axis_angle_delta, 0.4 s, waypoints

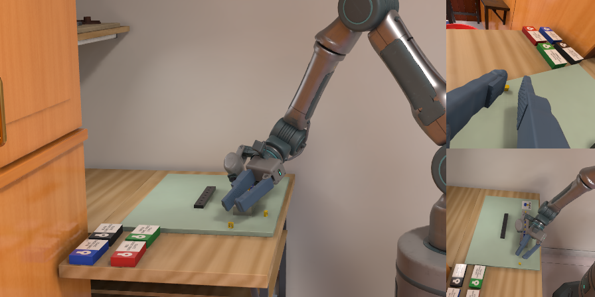R 537 114 62, 25 83 -50, 96 -29 0, 22. Base. Camera -192 1583 536, 44 -87 -21, -89 -45 -1

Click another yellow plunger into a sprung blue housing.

position: -0.7 3.4 -1.8; rotation: 0.03 0.02 1.00 12.9
base: 0.0 0.0 0.0
